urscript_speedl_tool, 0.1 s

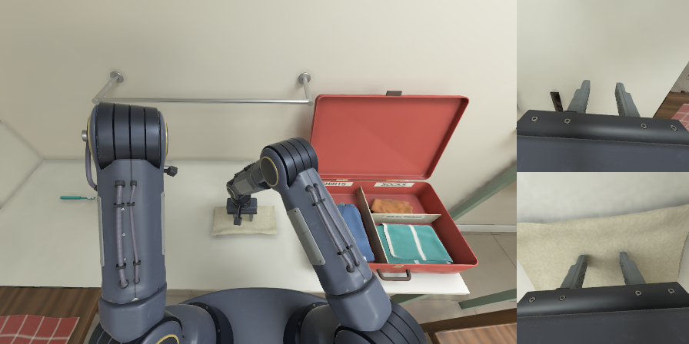R -60 795 417, 0 100 0, -100 0 0, 50. L -376 639 423, -18 98 0, 0 0 -100, 38. Base. Head 0 50. Camera 821, 0 77 64, 100 0 0

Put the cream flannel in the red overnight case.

speedl(in_tool([0.000, 0.000, 0.011, 0.00, 0.00, 0.00]), a=5) # right
rq_move(139) # right
speedl(in_tool([0.000, 0.000, 0.000, 0.00, 0.00, 0.00]), a=5) # left
rq_move(166) # left
set_base([0.000, 0.000, 0.00])
set_head([0.00, 0.00])
